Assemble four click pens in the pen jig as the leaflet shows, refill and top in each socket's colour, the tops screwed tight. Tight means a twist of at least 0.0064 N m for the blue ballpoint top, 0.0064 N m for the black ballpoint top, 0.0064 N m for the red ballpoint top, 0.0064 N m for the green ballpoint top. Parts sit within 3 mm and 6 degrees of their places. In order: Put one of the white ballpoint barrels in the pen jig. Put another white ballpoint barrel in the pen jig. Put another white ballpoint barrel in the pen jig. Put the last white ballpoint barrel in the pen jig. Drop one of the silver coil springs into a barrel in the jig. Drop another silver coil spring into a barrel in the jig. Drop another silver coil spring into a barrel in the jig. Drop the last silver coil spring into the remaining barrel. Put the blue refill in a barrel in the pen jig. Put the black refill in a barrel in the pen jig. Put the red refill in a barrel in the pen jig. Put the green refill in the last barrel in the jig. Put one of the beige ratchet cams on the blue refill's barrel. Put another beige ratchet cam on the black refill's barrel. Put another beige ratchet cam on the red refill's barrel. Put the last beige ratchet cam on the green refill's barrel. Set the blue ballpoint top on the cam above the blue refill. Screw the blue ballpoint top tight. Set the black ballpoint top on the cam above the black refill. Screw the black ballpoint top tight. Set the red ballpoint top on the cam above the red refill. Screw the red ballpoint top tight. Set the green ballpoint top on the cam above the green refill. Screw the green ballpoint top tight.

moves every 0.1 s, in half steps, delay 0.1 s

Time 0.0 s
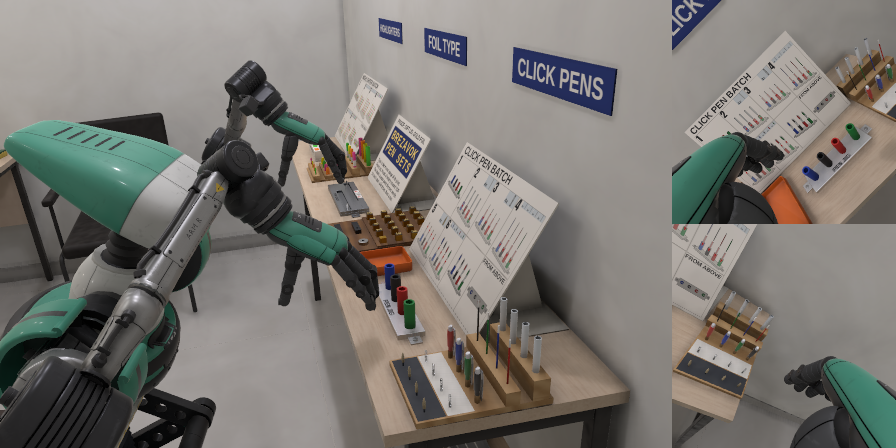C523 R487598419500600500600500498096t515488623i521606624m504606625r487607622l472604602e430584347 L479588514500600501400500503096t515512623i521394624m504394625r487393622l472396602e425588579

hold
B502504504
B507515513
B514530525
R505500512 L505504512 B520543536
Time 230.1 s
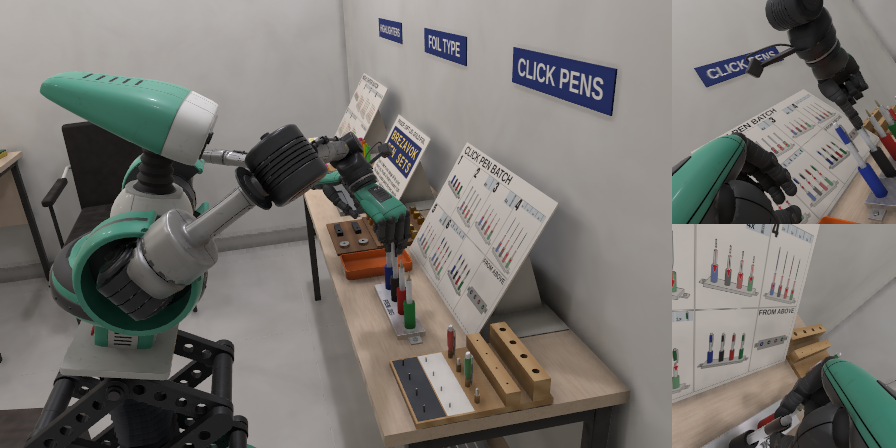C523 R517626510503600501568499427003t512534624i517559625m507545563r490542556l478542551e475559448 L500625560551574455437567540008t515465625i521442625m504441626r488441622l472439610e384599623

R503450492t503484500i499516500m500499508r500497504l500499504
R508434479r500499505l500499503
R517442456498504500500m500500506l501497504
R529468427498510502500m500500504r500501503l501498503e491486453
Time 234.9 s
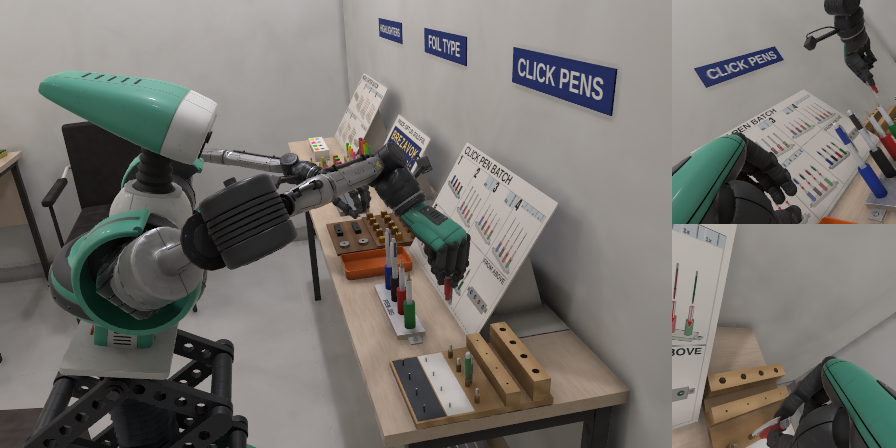C523 R535616461504600497580495441000t515535624i516556625m507544567r491540559l479540553e467563406 L500625560551574455437567540008t515465625i521442625m504441626r488441622l472439610e384599623

R486474533502462502500m500500497r500501498l500501498
R486484533502462502500
R486490535500462500500
R483494540500462500500m500501499r499501499l500501499e493500491
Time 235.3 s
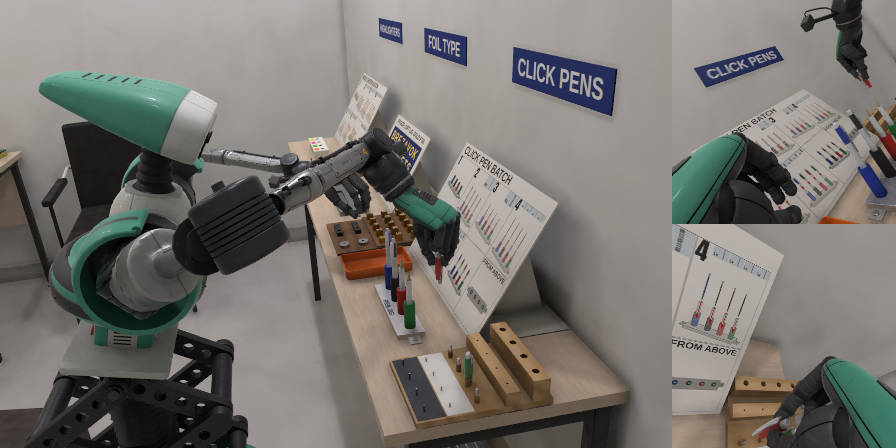C523 R532611468503600498593496464000t515535624i516556625m507544564r491541557l479541551e465562403 L500625560551574455437567540008t515465625i521442625m504441626r488441622l472439610e384599623

R481496546502460500500e494498495
R478498550502460500500
R478498552502460500500t502509498r500502500
R476500554502462500500
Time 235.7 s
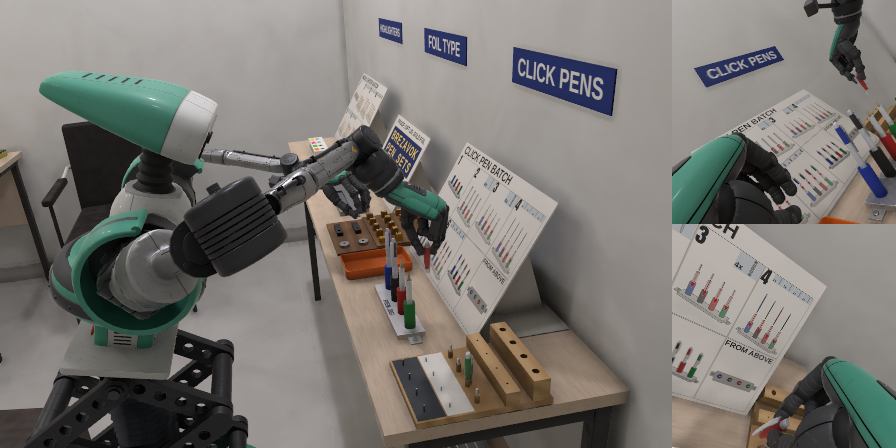C523 R528611477504600500599496491000t515535624i516556625m507545563r490541556l478542551e464562402 L500625560551574455437567540008t515465625i521442625m504441626r488441622l472439610e384599623

R478500554502462500500
R478498552502462500500
R480498548500462500500
R483500538500464500500e504502502
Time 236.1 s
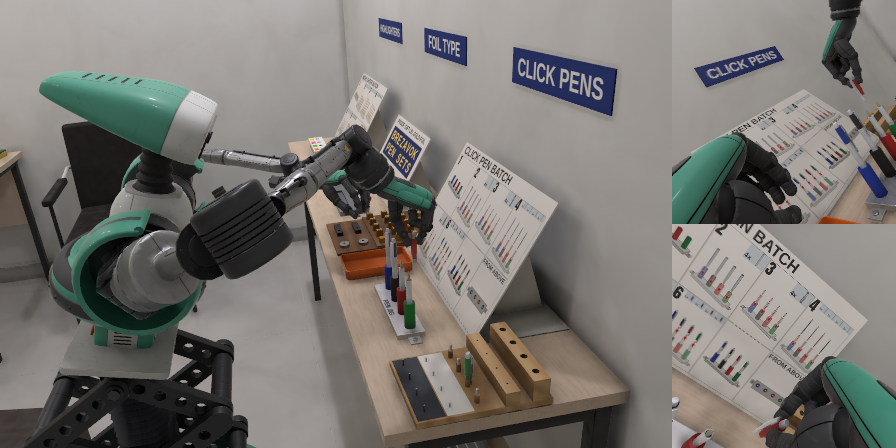C523 R523610489503600501598497521001t516535625i516556625m507545563r490543556l478542551e466564403 L500626560551574455437567540008t515465625i521442625m504441626r488441622l472439610e384599623

R489502527502466502500e500506496
R489502525502472502500
R489506527502480500500
R489516527
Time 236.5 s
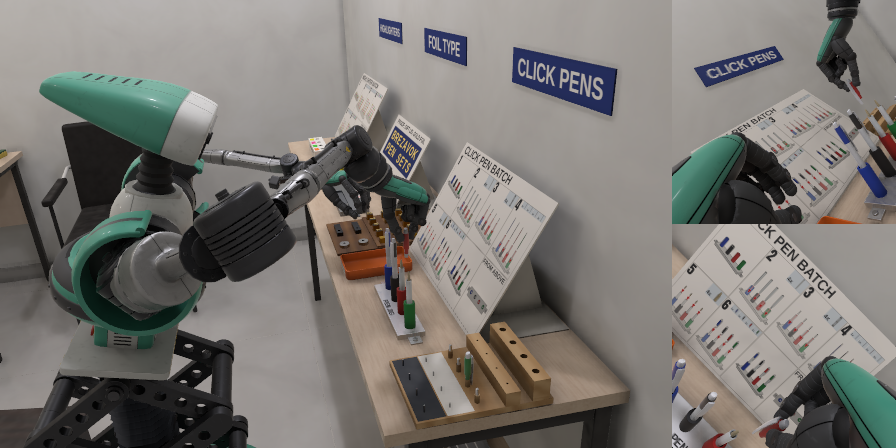C523 R521611495502600502592497540001t516535625i516556625m507545563r490543556l478542551e467565404 L500625560551574455437567540008t515465625i521442625m504441626r488441622l472439610e384599623

R490526521
R493520511
R498508504
hold
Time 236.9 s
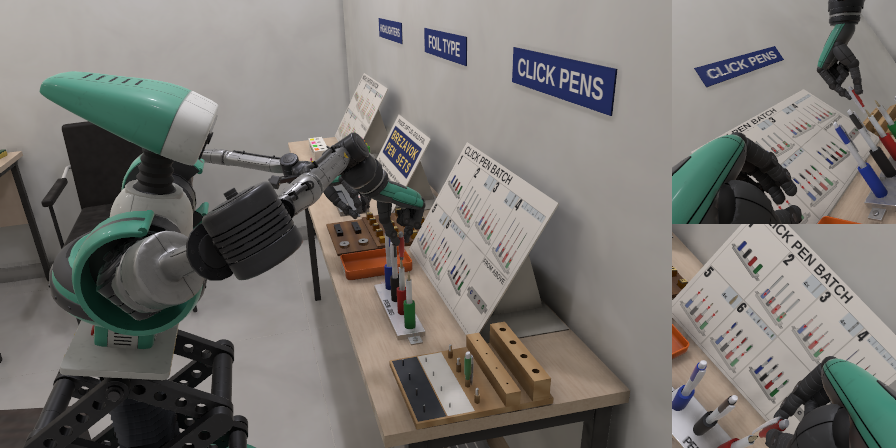C523 R520615498503600502591497541001t516535625i516556625m507545563r490543556l478542551e468566405 L500626560551574455437567540008t515465625i521442625m504441626r488441622l472439610e384599623

hold
Rt500509497r500500499
hold
hold
R498502500
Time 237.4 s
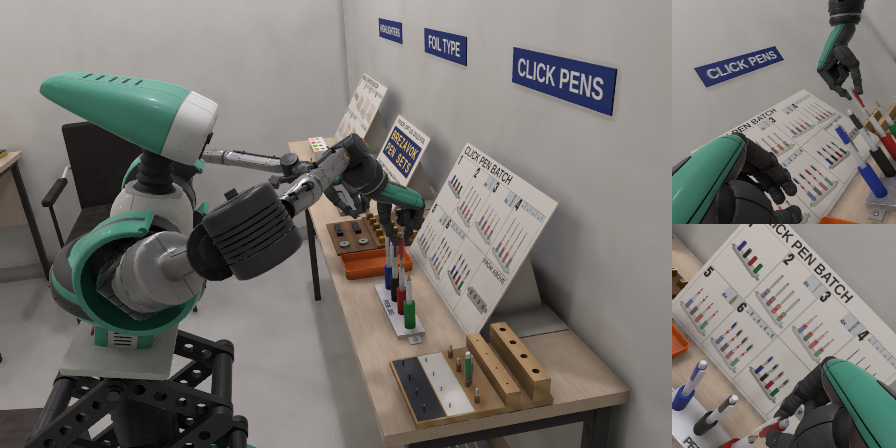C523 R520615498502600502591497541000t516535624i516556625m507545563r490543556l478542551e468566405 L500626560551574455437567540008t515465625i521442625m504441626r488441622l472439610e384599623

R496506502
R496508502
R498508500
R500508500
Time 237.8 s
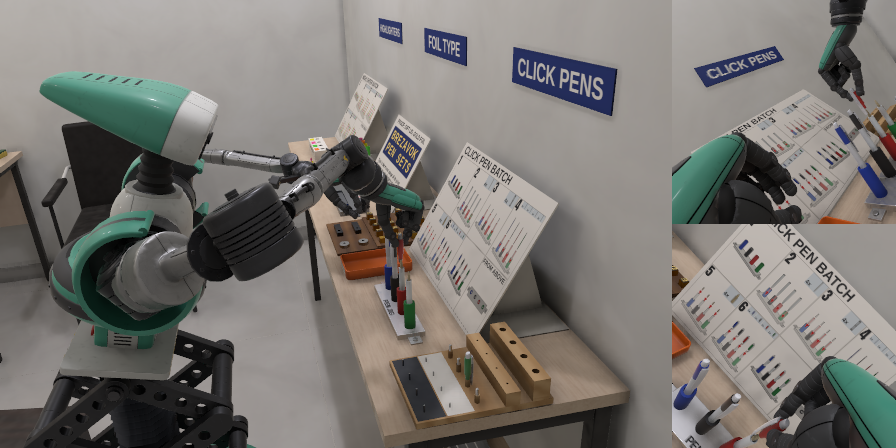C523 R519616498502600502591497541000t515535624i516556625m507545563r490543556l478542551e468566405 L500625560551574455437567540008t515465625i521442625m504441626r488441622l472439610e384599623

R498508500502500498500
R498508500503500494500
R496508498503500490500
R494510497505500489500
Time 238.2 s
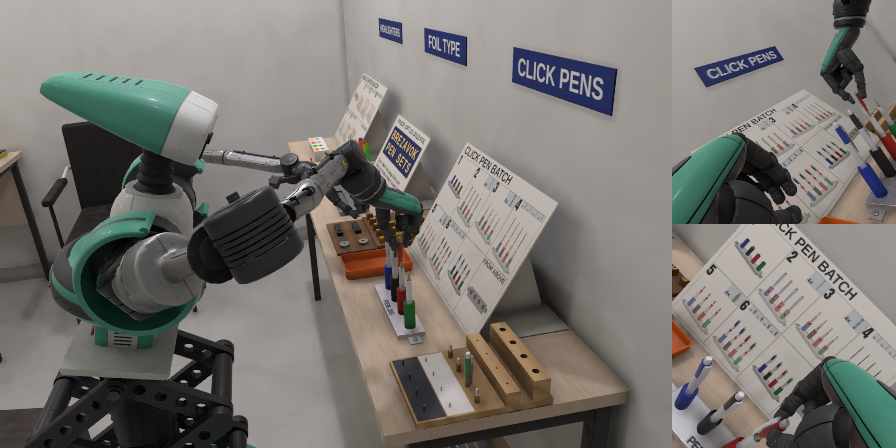C523 R519618498504600503591495541000t515535624i516556625m507545563r490543556l478542551e468567404 L500626560551574455437567540008t515465625i521442625m504441626r488441622l472439610e384599623

R494510497505500489500
R494512497505500489500e493502489
R496510498
R498508500
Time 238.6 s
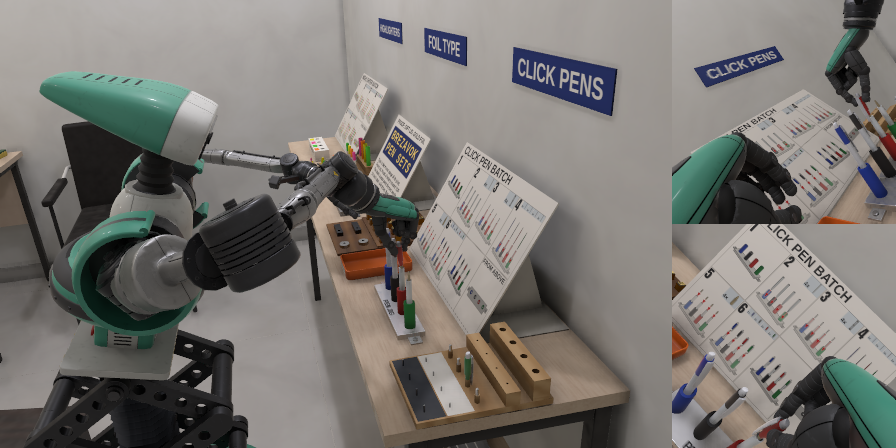C523 R518620498512599507590487540000t515535624i516556625m507545563r490543556l478542550e467568402 L500626560551574455437567540008t515465625i521442625m504441626r488441622l472439610e384599623

R498506498
R496502498
R492500497
R492498497
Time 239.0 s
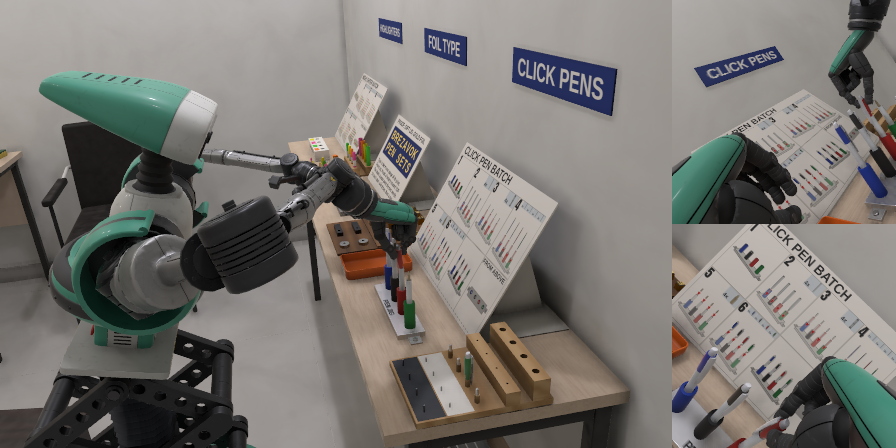C523 R518621497513599507590485540000t515535624i516556625m507545563r490543556l478542550e467568401 L500626560551574455437567540008t515465625i521442625m504441626r488441622l472439610e384599623

R498500500497500506500
R506500503495500511500
R511502505494500515500
R513502506494500515500
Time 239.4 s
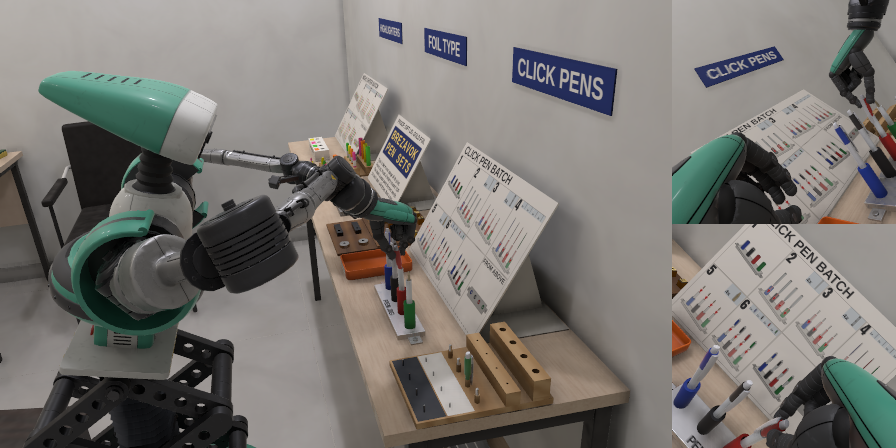C523 R518621497508600505591491540000t515535624i516556625m507545563r490543556l478542550e468568403 L500625560551574455437567540008t515465625i521442625m504441626r488441622l472439610e384599623

R510506503495500511500
R504508502
R500508500500524500500e504486519
R498504500500560498500e508466549
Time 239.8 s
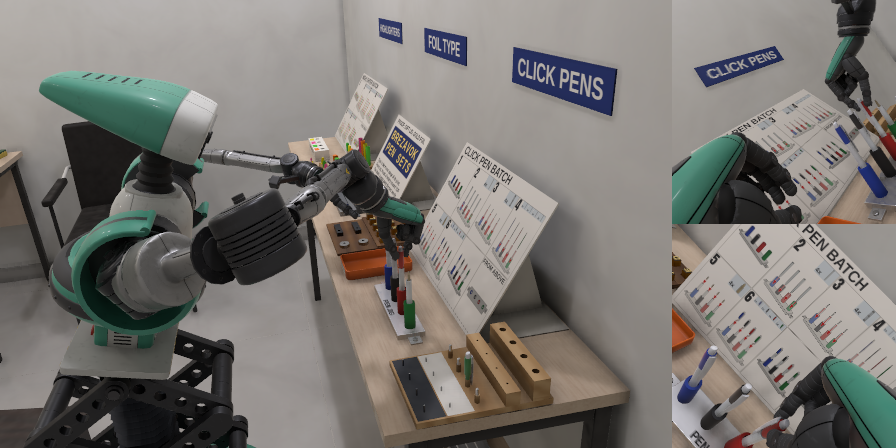C523 R519623498502600502592498540000t515535624i516556625m507545563r490543556l478542550e469567406 L500626560551574455437567540008t515465625i521442625m504441626r488441622l472439610e384599623

R498502502500566498500
R500500502500538498500
R500502500500512500500
hold
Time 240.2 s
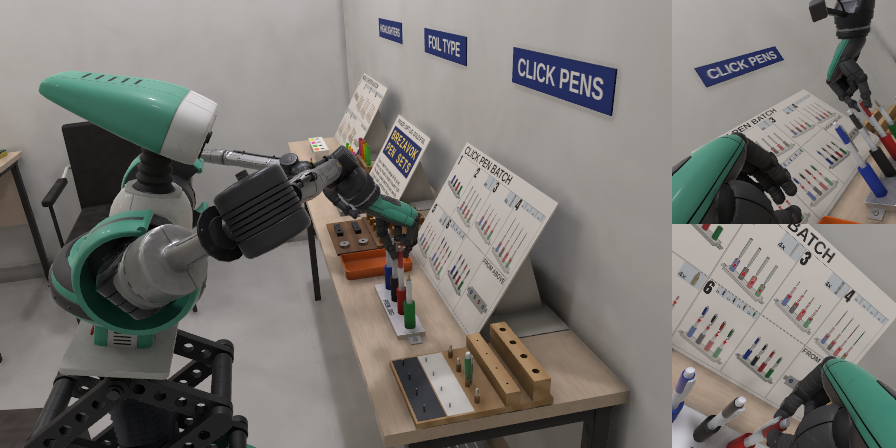C523 R519623498503600502600497508000t515535624i516556625m507545563r490543556l478542550e471563412 L500626560551574455437567539008t515465625i521442625m504441626r488441622l472439610e384599623

hold
Rt501506498i501493498
Rt500502499i500498499
Rt500499500i500501500
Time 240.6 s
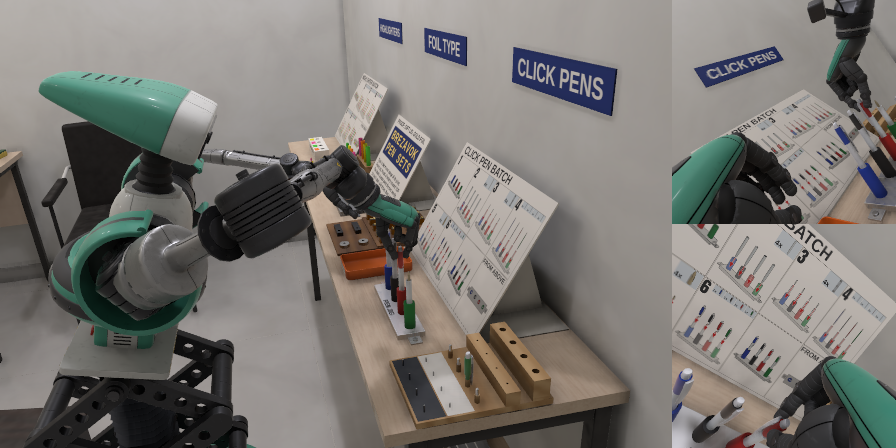C523 R519623498503600502600497507001t515535624i516556626m507545563r490543556l478542550e471562413 L500625560551574455437567540008t515465625i521442625m504441626r488441622l472439610e384599623

Rt500499500i500502500
Rt500498500i500502500
Rt500498500i500502500
Rt500494500i499507500m500500502r500499502l500499501
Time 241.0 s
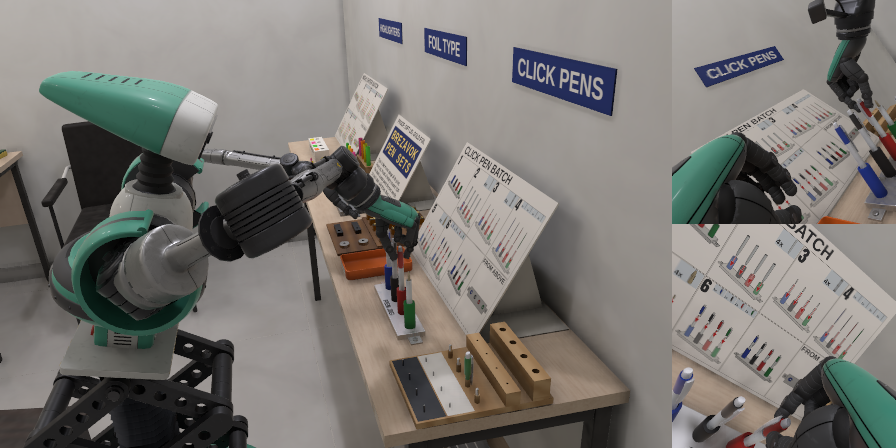C523 R519623498503600502600497507004t515533624i516559625m507545563r490543556l478542550e471563413 L500626560551574455437567540008t515465625i521442625m504441626r488441622l472439610e384599623

Rt500492500i499509500m500498504r500498504l500499503
Rt500494500i499508500m499499507l501498506
Rm499500505r500499506l500499504
Rm500500504
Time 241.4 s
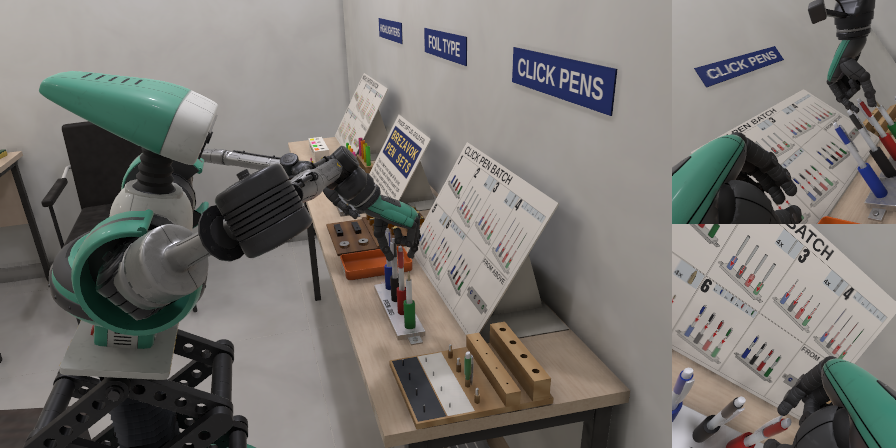C523 R519623498503600502600497507015t515526624i515568626m506544569r490541560l478540555e471562413 L500625560551574455437567540008t515465625i521442625m504441626r488441622l472439610e384599623

Rm500500502r500500504l500500502
R500498502498500498500m500500502r500500502
R495496511497502492500m500500502r500500502
R486494520498504482500m500500502l500500502
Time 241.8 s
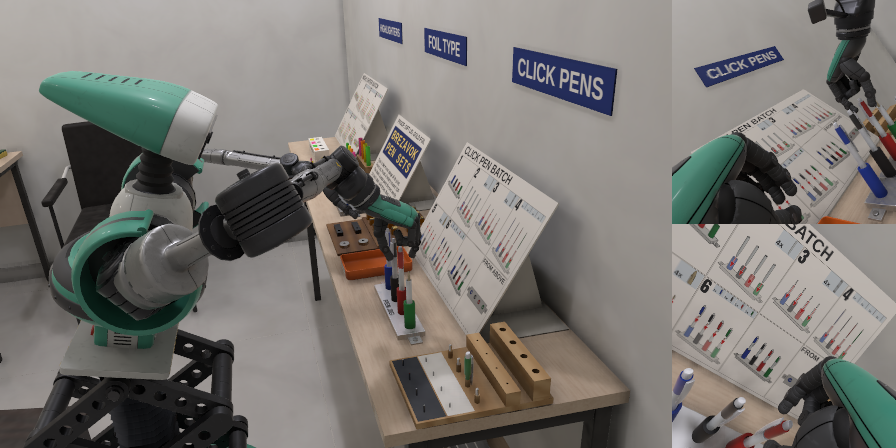C523 R519623498504600501600496507016t515525624i515569626m506544571r490541564l478540557e471562413 L500625560551574455437567540008t515465625i521442625m504441626r488441622l472439610e384599623

R473496525499506474500m500500502
R463502522499506470500m500500502r500500501
R459506509499506470500l501500501e495478526
R462506498501506470500e493480521
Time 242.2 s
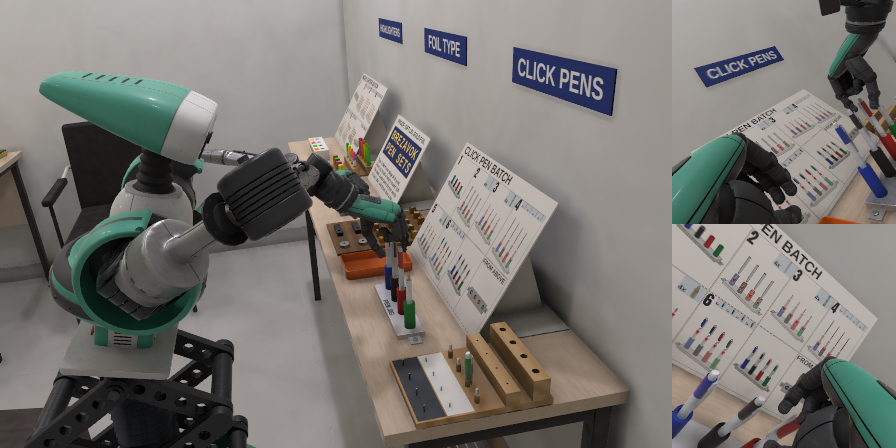C523 R514623503522598500598478503016t515525624i515569626m506543574r490541566l478540559e471559418 L500625560551574455437567540008t515465625i521442625m504441626r488441622l472439610e384599623

R475506491501506470500l501499501e495484522
R487506490499506472500
R494504495500504482500
hold
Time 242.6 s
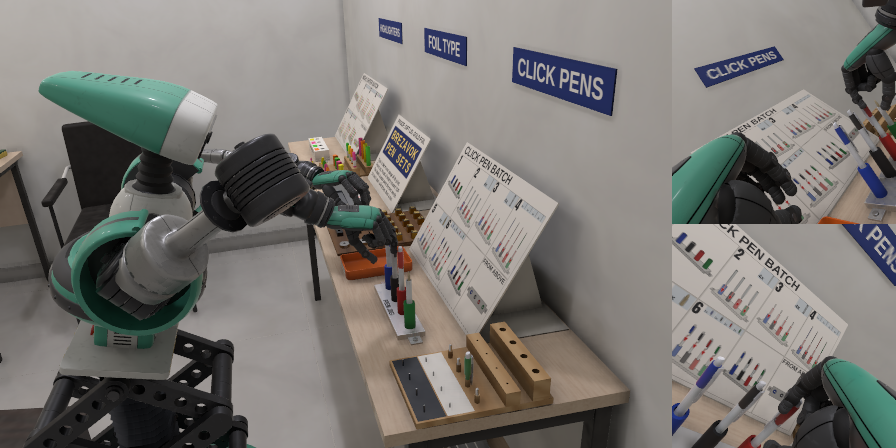C523 R510624501541591499591459499016t515525624i515569626m507543574r490541566l479539560e470556422 L500625560551574455437567540008t515465625i521442625m504441626r488441622l472439610e384599623

R500500500
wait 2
R502500498
R506500497500498500500
R515502496
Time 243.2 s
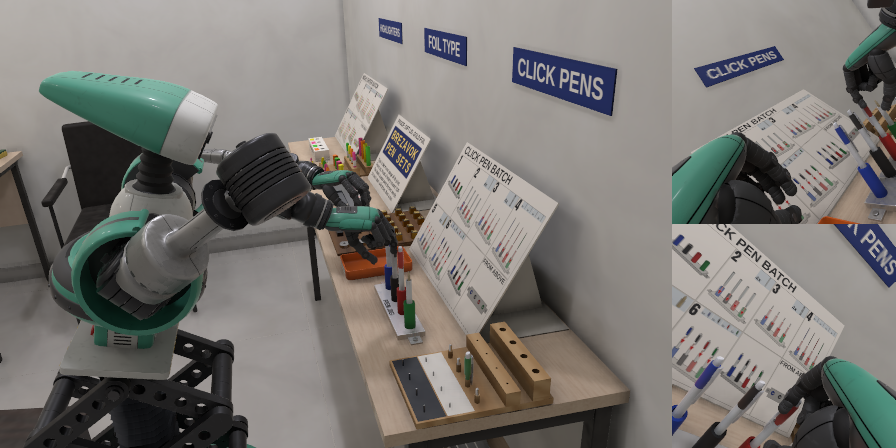C523 R510624501542591499591458499016t515525624i515569626m507543574r490541566l479539560e470556423 L500625560551574455437567540008t515465625i521442625m504441626r488441622l472439610e384599623

R521500494
R521500492
R517500490
R512500487
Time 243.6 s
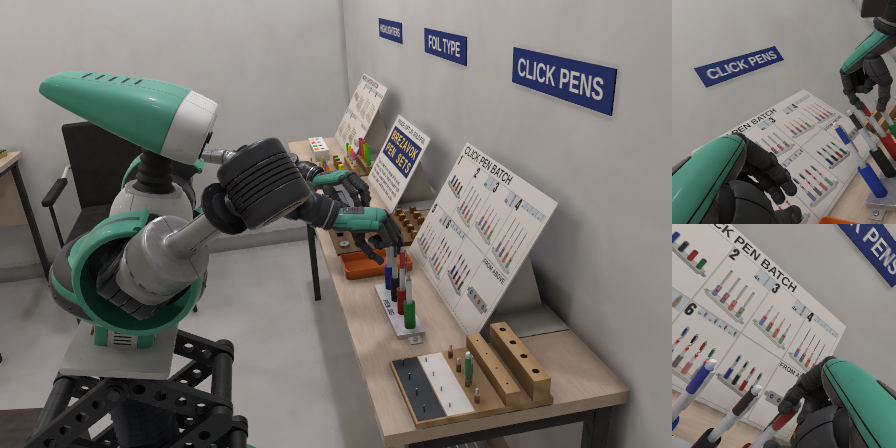C523 R514624500542591500591458499016t515525624i515568626m507543574r490541566l479539560e471557421 L500625560551574455437567540008t515465625i521442625m504441626r488441622l472439610e384599623

R506500483
R496500481
R490500483
R485498488
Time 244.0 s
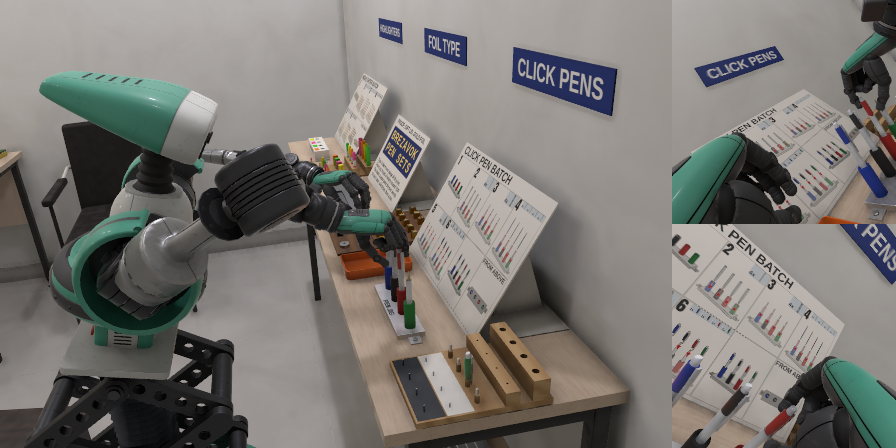C523 R515625497542591500591458500016t515525624i515569626m507543574r490541566l479539560e470558418 L500626560551574455437567540008t515465625i521442625m504441626r488441622l472439610e384599623

R481500494i500497499
R481500504e497490510
R483500510
R490498517
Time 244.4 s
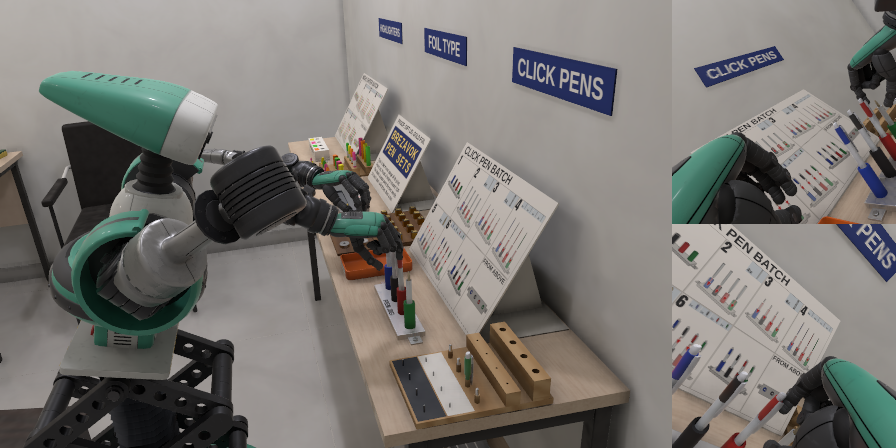C523 R512625496542591500591458499016t515525624i515568625m507544574r490541566l479539560e469556418 L500625559551574455437567540008t515465625i521442625m504441626r488441622l472439610e384599623

R496500520
R504500519
R510500515i500501500
R515500508i500501501
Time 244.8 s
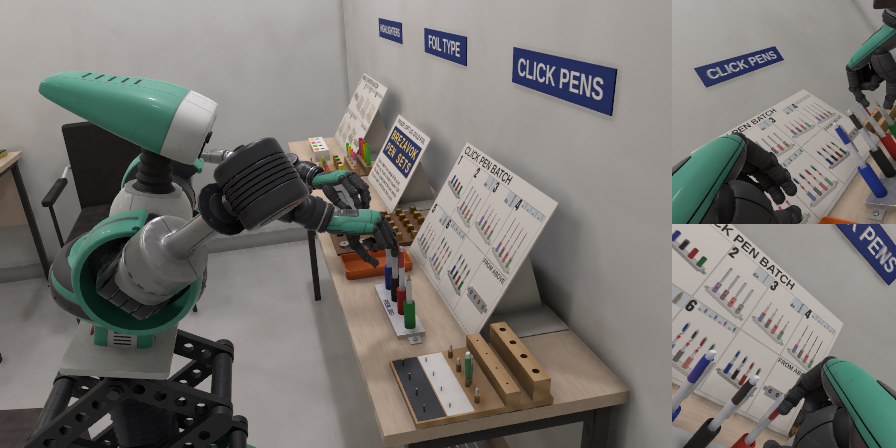C523 R511625499542591500591458499015t515525624i515567625m507544574r490541566l479539560e470556421 L500626560551574455437567540008t515465625i521442625m504441626r488441622l472439610e384599623

R518500502
R519500494
R516500488
R508500483
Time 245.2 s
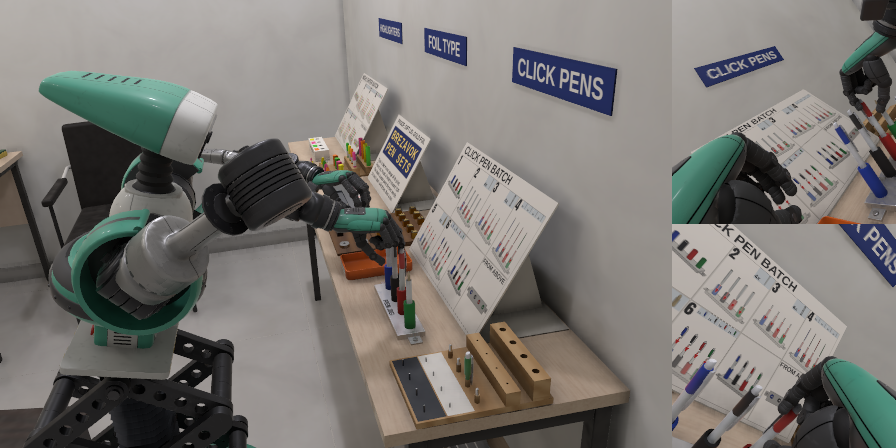C523 R514625500542591499591458499016t515525624i515568626m507544574r490541566l479539560e471557421 L500625560551574455437567540008t515465625i521442625m504441626r488441622l472439610e384599623

R500500482
R492500483
R488500484i500499499
R483498492e492492497
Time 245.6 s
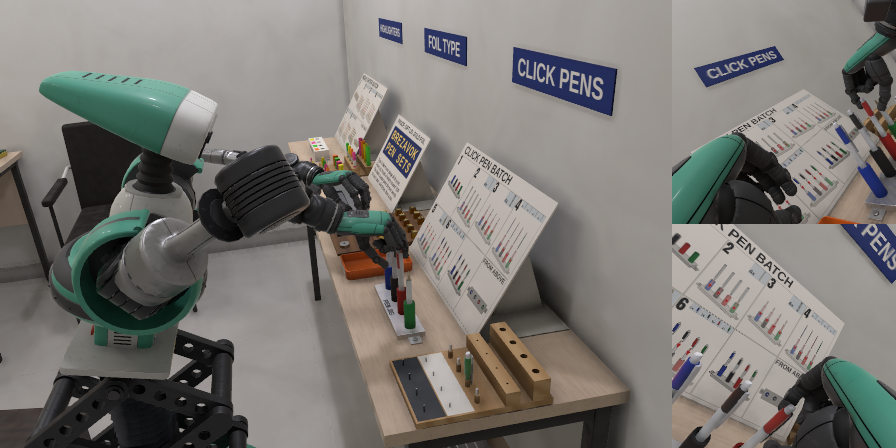C523 R515625496542591500591458500016t515525624i515569626m507544574r490541566l479539560e470558417 L500626560551574455437567540008t515465625i521442625m504441626r488441622l472439610e384599623

R480498498
R481498508
R484500514i500498500
R494502519i500498500
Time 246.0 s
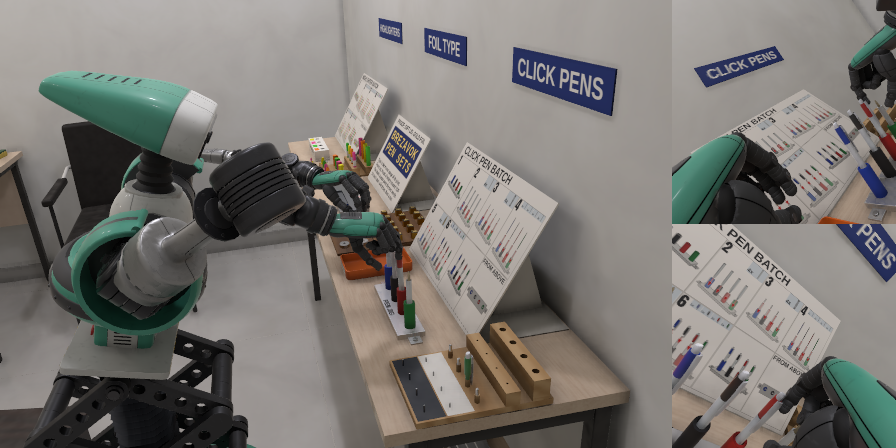C523 R511625496542591500591458499016t515525624i515569625m507544574r490541566l479539560e469557418 L500625560551574455437567540008t515465625i521442625m504441626r488441622l472439610e384599623

R502500520i500499500
R508500517
R513500512i500501500
R516500504
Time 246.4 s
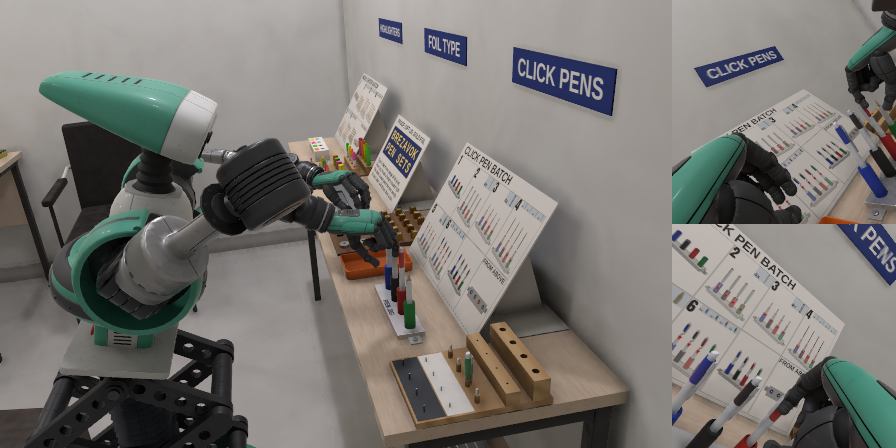C523 R511625499542591499591458499015t515525624i515568625m507544574r490541566l479539560e471557421 L500626560551574455437567540008t515465625i521442625m504441626r488441622l472439610e384599623

R519500496
R517500490
R512500485
R504498482e491496487
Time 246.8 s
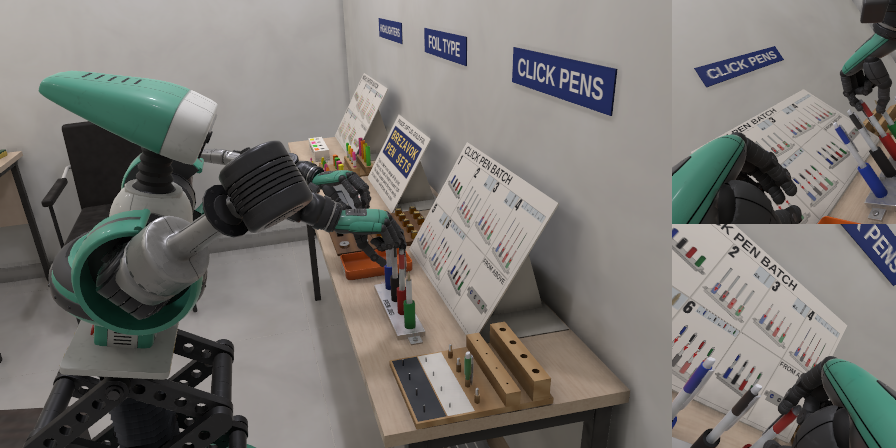C523 R515625499542591499591458499016t515525624i515568625m507544574r490541566l479539560e471558421 L500626560551574455437567540008t515465625i521442625m504441626r488441622l472439610e384599623

R498498480500498500500
R502498480499492510500
R510498481497482522500
R519494488499476528500
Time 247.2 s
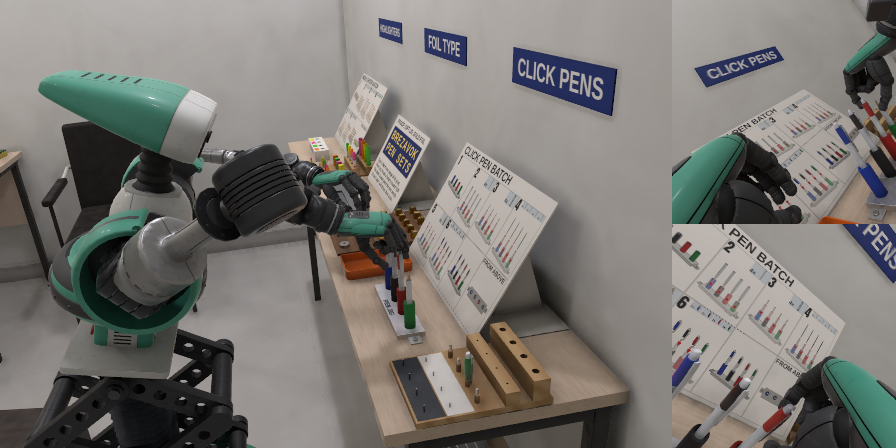C523 R515625496540592500592460502016t515525624i515569625m507544574r490541566l479539560e469558416 L500625560551574455437567539008t515465625i521442625m504441626r488441622l472439610e384598623

R523494497499476528500i500499500
R517494506497476528500
R513494512495476530500
R508494515493474527500
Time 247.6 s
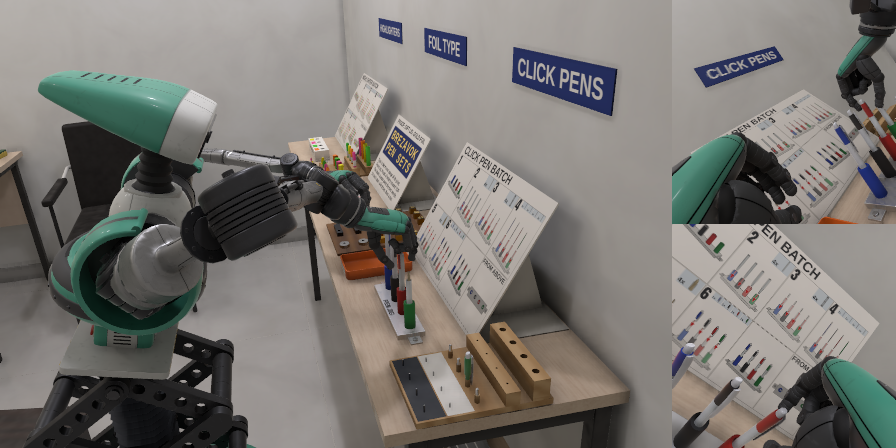C523 R519625495521598503596479518016t515525624i515568625m507544574r490541566l479539560e467561407 L500625559551574455437567540008t515465625i521442625m504441626r488441622l472439610e384598623

R504494515493476525500
R501498508496484518500e503500506
hold
hold
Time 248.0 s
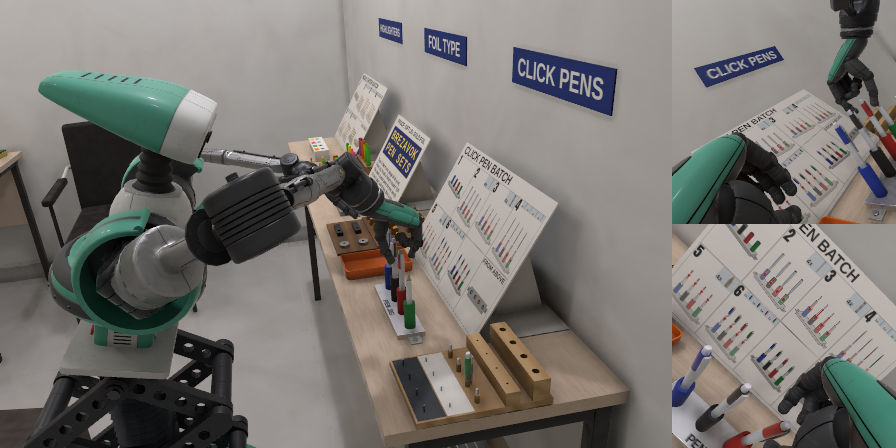C523 R519624497503600500594497533016t515525624i515568625m507544574r490541566l479539560e468561408 L500626560551574455437567540008t515465625i521442625m504441626r488441622l472439610e384599623

hold
hold
R500498498t500505500i500496500
R500498496
R500496496i500495500
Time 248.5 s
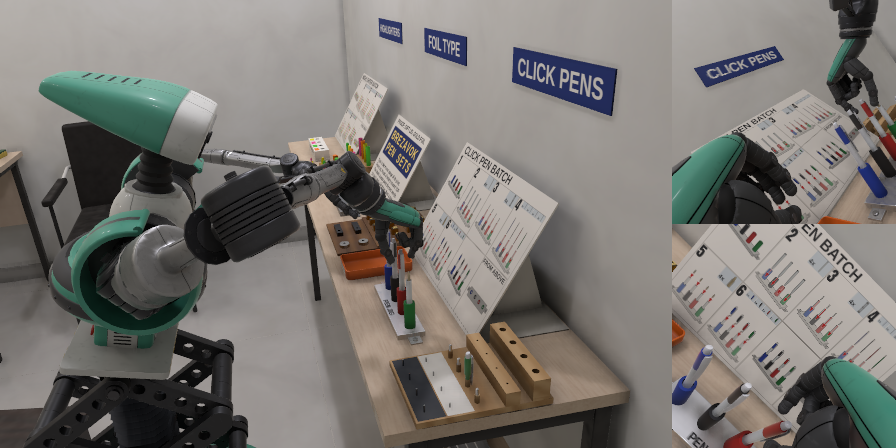C523 R519624497503600501594497533015t515526624i515568625m507544574r490541566l479539560e467561408 L500626560551574455437567540008t515465625i521442625m504441626r488441622l472439610e384599623

Rt500504500i500495500
Rt500504500i500495500
R500500500i500495500
Rt500504500i501495500
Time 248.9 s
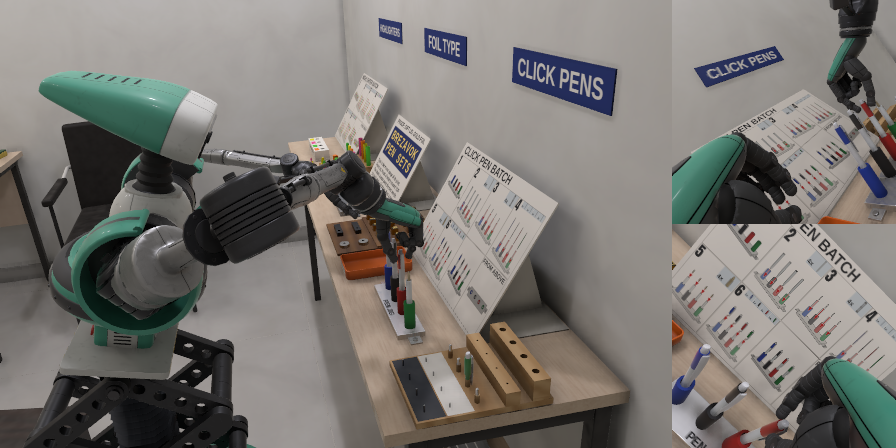C523 R519623497503600501594497533006t515532624i515561625m507544574r490541566l479539560e467562408 L500625560551574455437567540008t515465625i521442625m504441626r488441622l472439610e384599623

Rt500504500i501495500
R498500500t500502500
R498502500t500503498i500496498r500500499l500500499
R500504500t501508497i501492497m500500497r500500497l500500497
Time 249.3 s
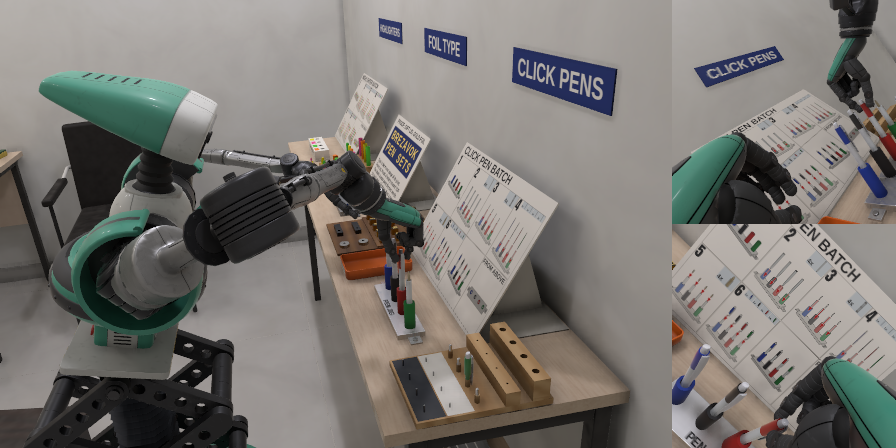C523 R519623497503600501594497533001t515534625i516558626m506544574r490541566l479539560e467562408 L500625560551574455437567540008t515465625i521442625m504441626r488441622l472439610e384599623

R500506500t501509497i501492497l501500497
R500506500m500500497r500500497
R500508500t500504499i501496499m500500497r500500497l501501497
R502508502i500497499m500500497l500500497
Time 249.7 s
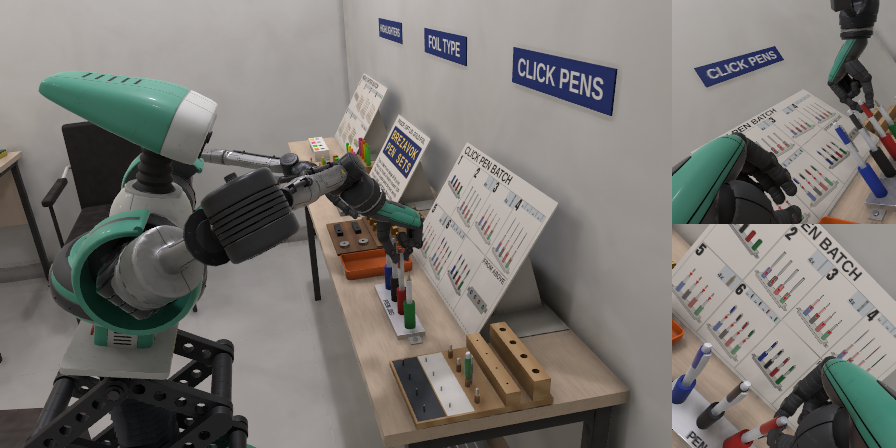C523 R519624497503600501594497533000t515536624i516556625m507544571r490540563l479539557e467562408 L500625560551574455437567540008t515465625i521442625m504441626r488441622l472439610e384599623

Ri501496499m500500497r500500497l500500498
R500504502500518500500t501505499i501495499m500500497r500501498l500501498
R500504500502548500500t501506498i501494498m500500497r500501498
R500504502502572500500t501507498i501493497m500500497r499501498l500501498
